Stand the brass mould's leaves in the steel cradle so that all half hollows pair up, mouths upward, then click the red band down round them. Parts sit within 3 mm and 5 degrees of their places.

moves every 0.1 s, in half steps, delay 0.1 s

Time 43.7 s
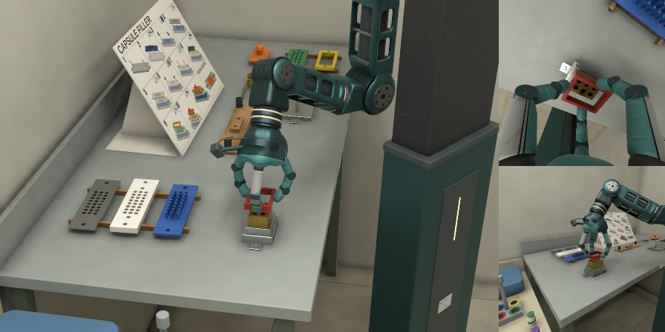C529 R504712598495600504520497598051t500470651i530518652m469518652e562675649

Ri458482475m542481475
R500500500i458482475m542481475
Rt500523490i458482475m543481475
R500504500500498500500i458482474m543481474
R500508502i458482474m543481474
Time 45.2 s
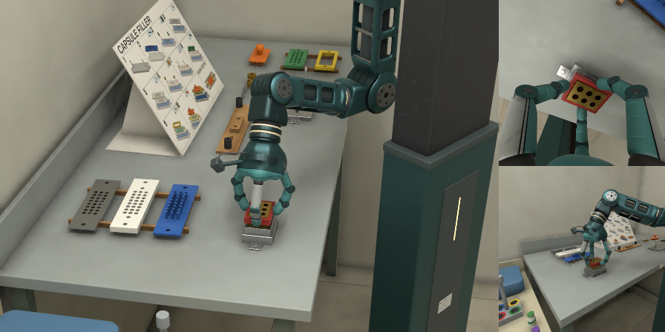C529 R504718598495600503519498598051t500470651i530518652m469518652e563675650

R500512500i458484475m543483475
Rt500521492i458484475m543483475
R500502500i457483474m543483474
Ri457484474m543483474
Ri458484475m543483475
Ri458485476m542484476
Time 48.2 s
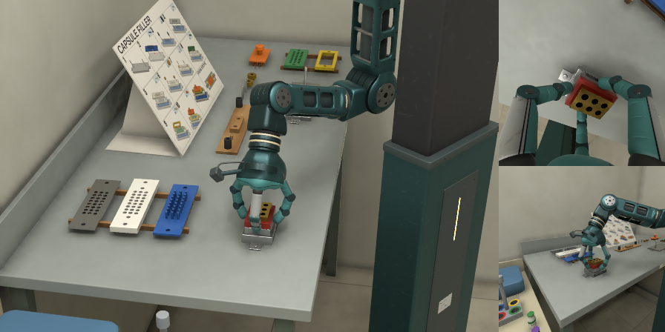C529 R504722596495600503519498598052t500474649i533519652m467519652e563675649

Rt500479503i514508500m486508500
Rt500478503i514508500m486508500
R500496500t500486502i508505500m492505500
R500478500t500493501i502501500m498501500
R500456502t500497500
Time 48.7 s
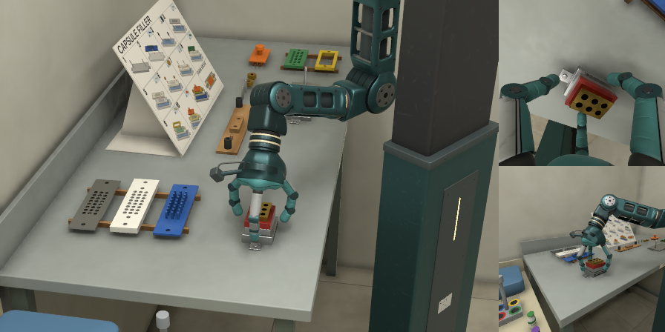C529 R504721596496600503519497598089t500449652i547527652m453527652e563675649

R506432505t500498500
R511418509
R522416520
R531424529
R529442529
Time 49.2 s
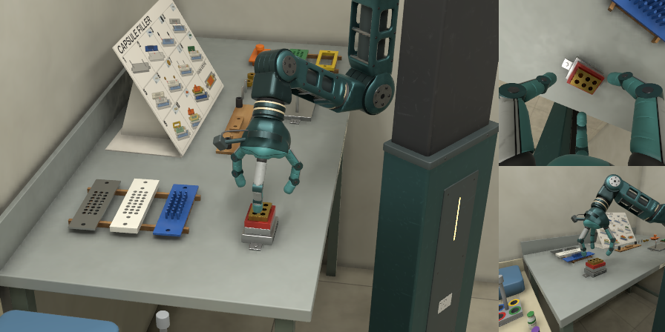C529 R507702599495600503519498598090t500447652i546527652m454527652e562675649

R522460522
R511478511
hold
hold
hold
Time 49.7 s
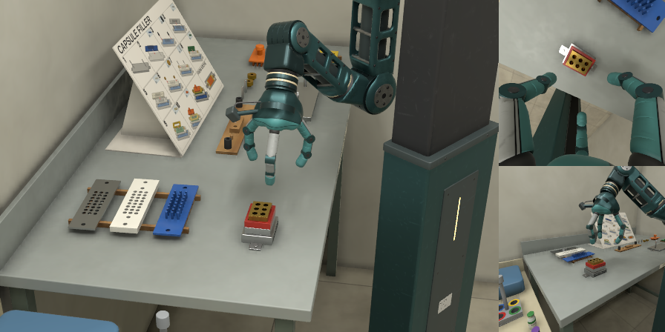C529 R512694603495600503519498598090t500447652i546527652m454527652e562675649

hold
hold
hold
hold
hold
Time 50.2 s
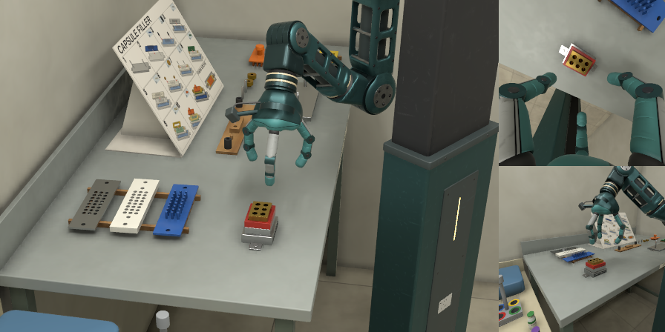C529 R511694603495600503519498598090t500447652i546527652m454527652e562675649

hold
hold
hold
hold
hold
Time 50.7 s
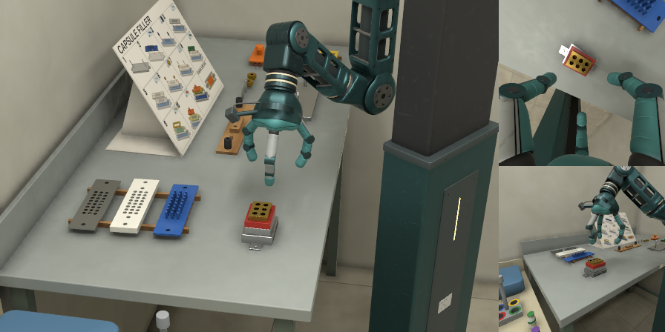C529 R511695603495600503519498598090t500447652i546527652m454527652e562675649

done
